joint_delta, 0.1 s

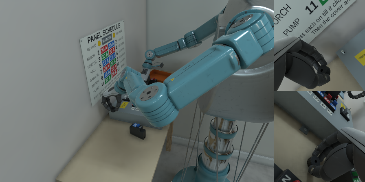R joints 45 33 -60 59 94 -56 -78, 483 -201 10, 3 0 -100, 13 99 0, 18, tips 15 29 124, 24 63 125, 6 62 125. L joints 54 39 -76 98 26 -64 68, 515 169 105, 2 -3 -100, -100 -1 -2, 18, tips 15 -30 124, 24 -62 125, 6 -64 125. Torso joints 451. Base. Camera 137 806 631, 32 -80 -51, -94 -35 -3

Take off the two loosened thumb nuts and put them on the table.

R500500500500500500500485t503513496i498489496m500498499 L488520485477518590428486t500486496i499506499m500507497 B500500500
